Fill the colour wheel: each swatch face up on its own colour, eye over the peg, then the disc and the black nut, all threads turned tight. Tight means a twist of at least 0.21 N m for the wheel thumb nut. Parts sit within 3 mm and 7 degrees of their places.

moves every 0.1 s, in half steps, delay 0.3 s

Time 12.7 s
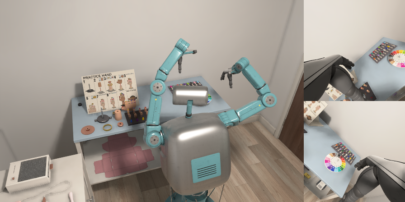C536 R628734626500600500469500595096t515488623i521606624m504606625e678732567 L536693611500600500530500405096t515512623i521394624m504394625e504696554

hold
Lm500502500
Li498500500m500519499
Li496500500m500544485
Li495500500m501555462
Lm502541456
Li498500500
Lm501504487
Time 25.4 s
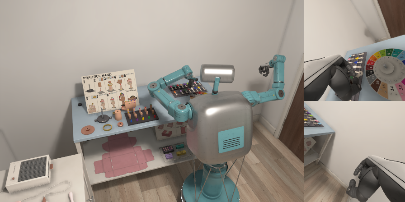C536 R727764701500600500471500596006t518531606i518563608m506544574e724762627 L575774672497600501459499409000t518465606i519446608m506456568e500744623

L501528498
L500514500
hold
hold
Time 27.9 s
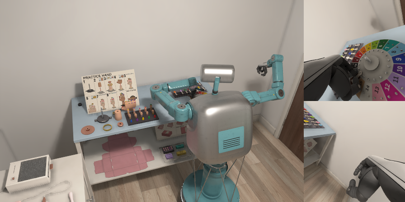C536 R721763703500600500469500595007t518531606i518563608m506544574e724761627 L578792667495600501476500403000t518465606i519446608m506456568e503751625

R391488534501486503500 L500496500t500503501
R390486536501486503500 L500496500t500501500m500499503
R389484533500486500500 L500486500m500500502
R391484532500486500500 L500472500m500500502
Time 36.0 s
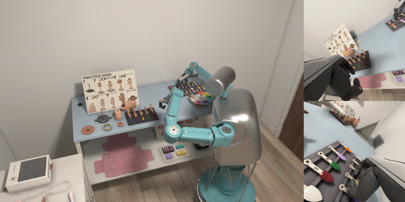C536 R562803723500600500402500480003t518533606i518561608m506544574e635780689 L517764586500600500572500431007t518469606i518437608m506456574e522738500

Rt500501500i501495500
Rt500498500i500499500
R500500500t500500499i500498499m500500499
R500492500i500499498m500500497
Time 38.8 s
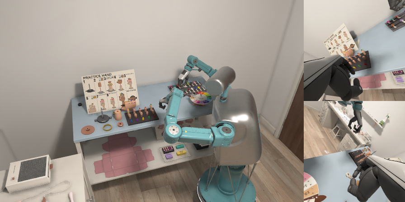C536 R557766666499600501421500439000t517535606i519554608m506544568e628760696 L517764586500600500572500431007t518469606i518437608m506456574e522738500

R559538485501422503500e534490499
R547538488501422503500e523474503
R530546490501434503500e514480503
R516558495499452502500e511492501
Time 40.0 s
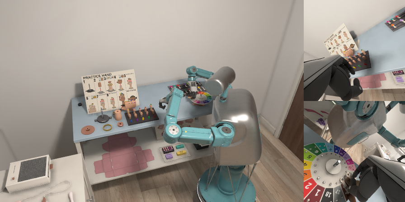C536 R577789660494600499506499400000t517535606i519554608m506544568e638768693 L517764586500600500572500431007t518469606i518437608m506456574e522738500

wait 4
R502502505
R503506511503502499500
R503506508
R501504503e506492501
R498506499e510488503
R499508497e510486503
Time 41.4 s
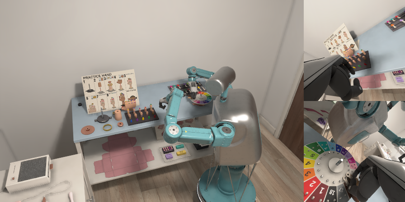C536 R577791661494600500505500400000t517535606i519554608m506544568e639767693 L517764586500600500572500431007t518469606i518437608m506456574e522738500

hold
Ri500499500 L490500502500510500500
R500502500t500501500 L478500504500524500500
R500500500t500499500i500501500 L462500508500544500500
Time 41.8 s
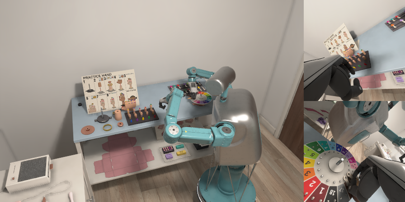C536 R577792661494600500505501400000t517535606i519554608m506544568e640767693 L517764586500600500572500431007t518469606i518437608m506456574e522738500

Rt500498500 L449502512500558500500
R500498500t500497501i500503500 L444502512500564500500
R500496500t500495501i499507500m500500501 L449500512500560500500
Ri499508500m500500502 L469500509502538501500
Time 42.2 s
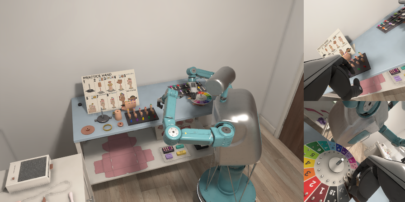C536 R577792661495600500505501400000t517535606i519555608m506544568e640767693 L511764587500600500554500416007t518469606i518437608m506456574e522740499

R500494500t501499500
R500484500m500500502 L498500499
R499470502500502500500m500500502
R497448501500508500500m500500502
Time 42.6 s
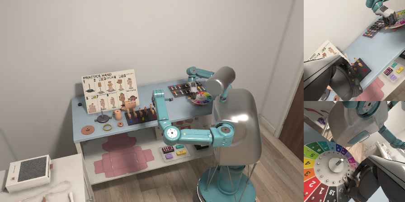C536 R577791661495600500505500400007t517530606i518562608m506544570e640767693 L503764590501600500522500403007t518469606i518437608m506456574e522744502

R497434501501518498500m500500502
R493440501499540497500m500500502
R487454503497560496500m500500502
R481460506497568496500
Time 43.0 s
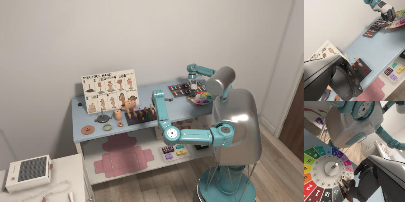C536 R577783661495600501501501400007t518531606i518564608m506543572e639763694 L502764590500600500523500403007t518469606i518437608m506456574e522745502

R477460506499570497500
R471460508499570497500
R468462510497566496500
R473470509496550498500
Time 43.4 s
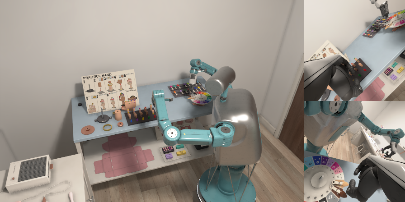C536 R574772662498600501459500409007t518531606i518564608m506543574e639763694 L502764590500600500523500403007t518469606i518437608m506456574e522745502

R479478505497534501500
hold
R497496501500504500500
R500500500
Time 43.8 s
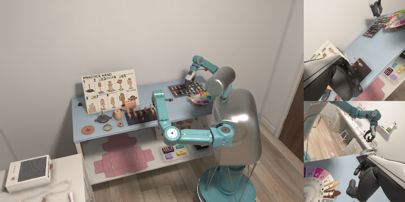C536 R568765664500600500425500433007t518531606i518564608m506543574e640759695 L502764590500600500523500403007t518469606i518437608m506456574e522745502

hold
B500499501
B496491511
B490478528
B484465543
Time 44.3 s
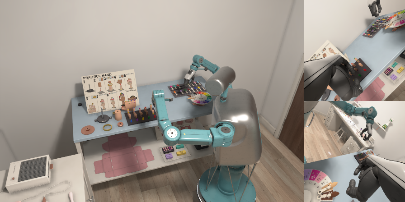C536 R567764664500600500422500437007t518531606i518564608m506543574e640757695 L502764590500600500523500403007t518469606i518437608m506456574e522745502

B482459550
B483461547
B488473534
B495489515
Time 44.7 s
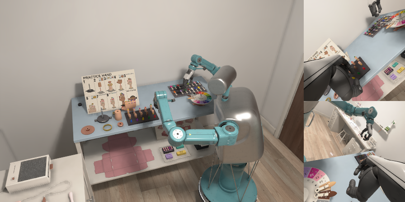C536 R565764665500600500428500431007t518531606i518564608m506543574e635757702 L506764586500600500530500405007t518469606i518437608m506456574e532745500

hold
hold
hold
hold
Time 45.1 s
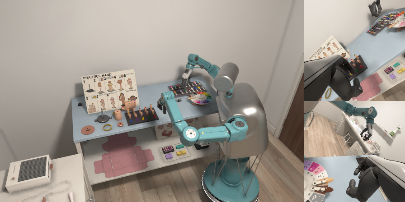C536 R562764667500600500435500424007t518531606i518564608m506543574e628757711 L512764583500600500540500408007t518469606i518437608m506456574e546745499

hold
hold
R513510496498488499500
R530522490499474497500
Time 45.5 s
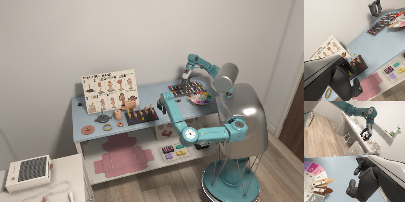C536 R562764667500600500435500424007t518531606i518564608m506543574e628757710 L511764582500600500540500408007t518469606i518437608m506456574e546745499

R547538483498454495500
R556548479498438495500
R550552481497430492500
R541554485498432490500
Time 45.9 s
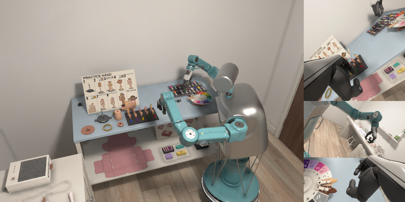C536 R566767665501600500446500416007t518531606i518564608m506543574e628761710 L511764582500600500540500408007t518469606i518437608m506456574e546745499

R527556491500442491500
R514554494501456494500
R505542498500476496500
R501528498
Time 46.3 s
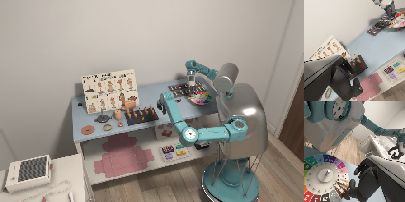C536 R576779661507600500492500400007t518531606i518564608m506543574e628766709 L511764582500600500540500408007t518469606i518437608m506456574e546745499

R500516500
hold
hold
hold
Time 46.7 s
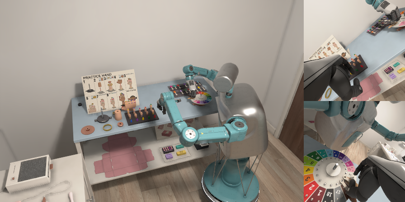C536 R577787661509600501507500400007t518531606i518564608m506543574e627766709 L511764582500600500540500408007t518469606i518437608m506456574e546745499

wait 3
R501508498500498500500
R501516498501496503500
R498520499499496502500
R498516499500498500500
R500512500
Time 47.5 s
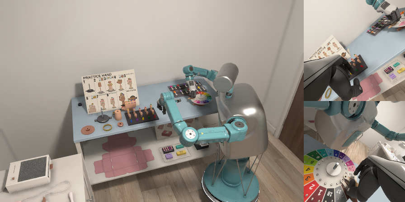C536 R577788661509600501507501400007t518531606i518564608m506543574e627767709 L511764582500600500540500408007t518469606i518437608m506456574e546745499

R502508501
hold
hold
hold
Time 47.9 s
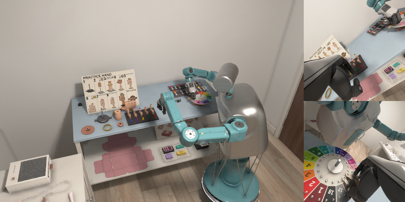C536 R577791661508600502509501400007t518531606i518564608m506543574e628769708 L511764582500600500540500408007t518469606i518437608m506456574e546745499

Rt500505500i501495500
hold
Ri500495500
Ri500495500
Ri500495500
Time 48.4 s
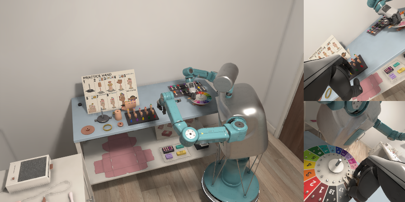C536 R577792661508600502509501400004t518533606i518561608m506543574e628770708 L511764582500600500540500408007t518469606i518437608m506456574e546745499

Rt500501500i501495500
Rt500502500i501495499
Rt500499500i500499499
Rt500500499i500498498m500500498
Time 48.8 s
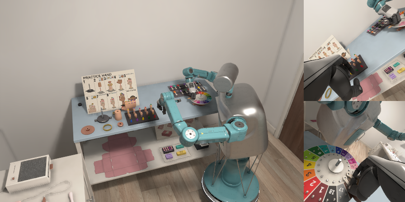C536 R577792661508600502509501400000t518536606i519555608m506543574e628770708 L511764582500600500540500408007t518469606i518437608m506456574e546745499

Rm500500497
R500498500t500502499i500497499m500500497
R500494500m500500497
R500486500m500500497
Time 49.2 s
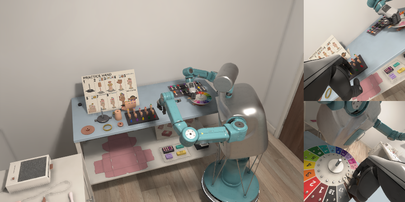C536 R577791661508600502509501400000t518536606i519555608m506543573e628770708 L511764582500600500540500408007t518469606i518437608m506456574e546745499

R500476500
R500476500498502508500
R499488497496508521500
R499502497497510523500
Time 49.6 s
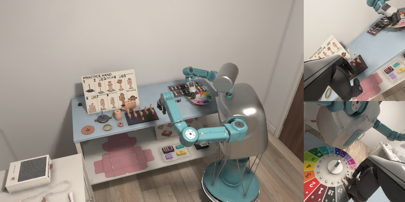C536 R577789661508600502509501400000t517535606i519554608m506544569e628769708 L511764582500600500540500408007t518469606i518437608m506456574e546745499

R500510500
R500510500e508506497
R500508500e510492503
Re507490504
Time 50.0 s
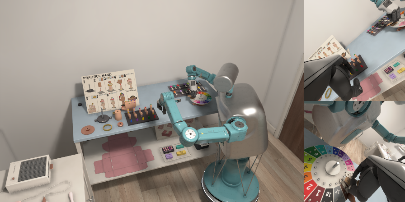C536 R577788660496600500504500400000t517535606i519554608m506544569e629776706 L511764582500600500540500408007t518469606i518437608m506456574e546745499

hold
hold
hold
hold
